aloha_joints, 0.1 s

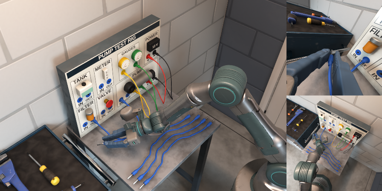R joints -24 36 112 136 43 21, 627 396 973, 54 76 -37, 83 -56 4, 13. Torso joints 134. Base. Camera -78 804 2057, 53 -47 -71, -67 -75 0
[-0.420, 0.636, 1.948, 2.367, 0.749, 0.366, 0.15, 0.134, 0.000, 0.000, 0.000]

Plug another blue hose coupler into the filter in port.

[-0.435, 0.634, 1.854, 2.295, 0.570, 0.590, 0.00, 0.134, 0.000, 0.000, 0.000]
